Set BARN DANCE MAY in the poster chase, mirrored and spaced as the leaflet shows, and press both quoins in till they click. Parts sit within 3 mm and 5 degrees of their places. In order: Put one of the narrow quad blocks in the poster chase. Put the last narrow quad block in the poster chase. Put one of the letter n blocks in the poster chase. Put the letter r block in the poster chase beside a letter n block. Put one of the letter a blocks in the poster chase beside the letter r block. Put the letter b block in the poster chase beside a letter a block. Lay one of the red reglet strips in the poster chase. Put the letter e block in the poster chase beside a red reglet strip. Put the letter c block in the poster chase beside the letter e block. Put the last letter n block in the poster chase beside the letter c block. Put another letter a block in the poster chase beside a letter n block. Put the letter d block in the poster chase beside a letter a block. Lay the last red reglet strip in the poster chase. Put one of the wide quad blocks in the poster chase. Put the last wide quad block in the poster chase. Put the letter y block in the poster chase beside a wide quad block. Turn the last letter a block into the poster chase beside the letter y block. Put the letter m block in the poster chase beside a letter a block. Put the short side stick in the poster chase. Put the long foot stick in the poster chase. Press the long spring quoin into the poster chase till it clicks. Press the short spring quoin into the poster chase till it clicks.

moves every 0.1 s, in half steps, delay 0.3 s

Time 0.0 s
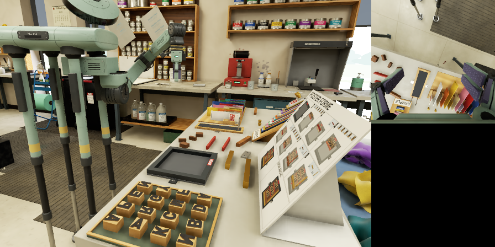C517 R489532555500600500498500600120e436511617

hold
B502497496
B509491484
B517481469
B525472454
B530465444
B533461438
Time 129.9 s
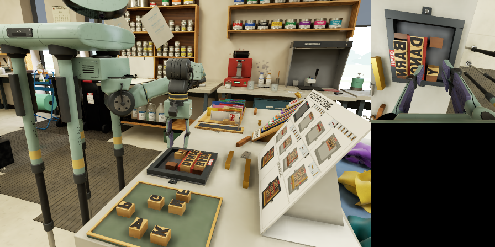C517 R494572432500600500401500516041e511522520

R470502366498434499500e511512358
R470500366498434499500e498512362
R471502369497436500500e482500370
R472502370497436500500e469490377
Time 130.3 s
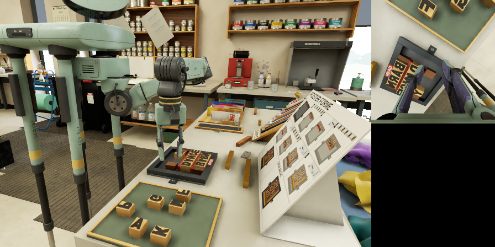C517 R489571407500600501404500472041e515515493

R472500367498434499500e457490376
R472502370498434499500
R475506382497442498500
R480508400497450498500
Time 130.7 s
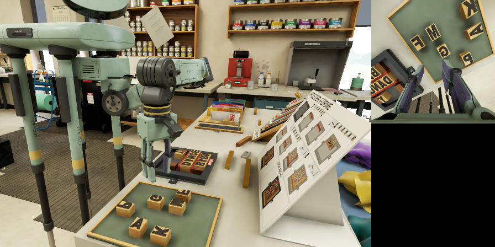C517 R483571379499600501427500432041e512515464

R487514430498466499500
R494518461498480499500
R499514484
hold
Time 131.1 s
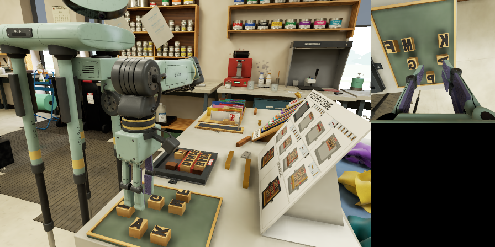C517 R477571354500600501462501408041e501515441

hold
hold
hold
R502510501
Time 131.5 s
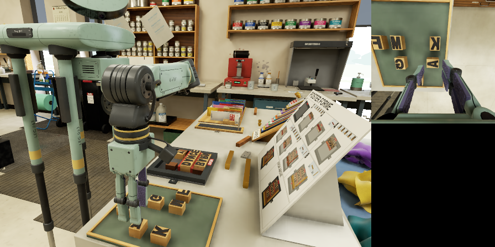C517 R476574349500600501470501405041e498516437

R503522502499502502500
R503530502
R502530501
R500526500
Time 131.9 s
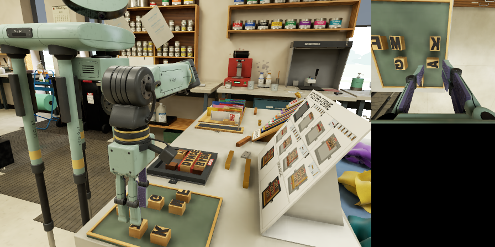C517 R476575349500600500470500405041e498517437

R500520500
R500512500
hold
hold
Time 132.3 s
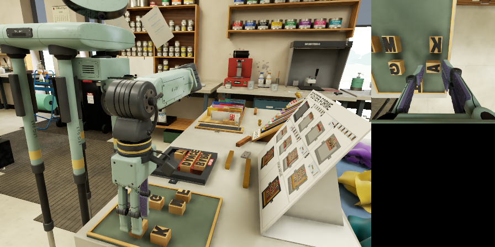C517 R477581350500600500469500405041e500519437

R500498500500500500487
hold
hold
hold
hold
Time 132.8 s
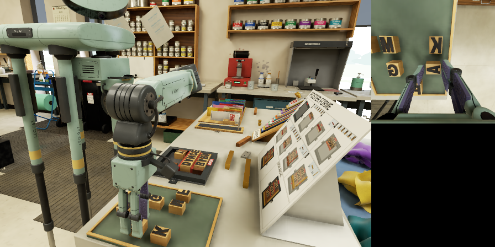C517 R477582350500600500469500405041e500520437

hold
hold
hold
R500484500
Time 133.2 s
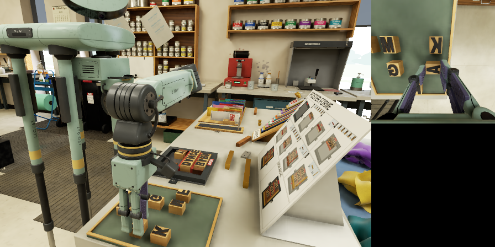C517 R477581350500600500469500405033e500520437

R500466500
R500454507500504500500
R503456520501510498500
R510464547501524498500
R515474574500540500500
R522486598502552501500
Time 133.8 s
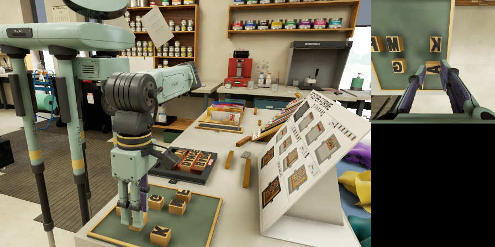C517 R477577350500600499469499405033e500517438

R524494615502560501500
R524498622502564501500
R524500625502566501500
R526502626502568501500e536526616
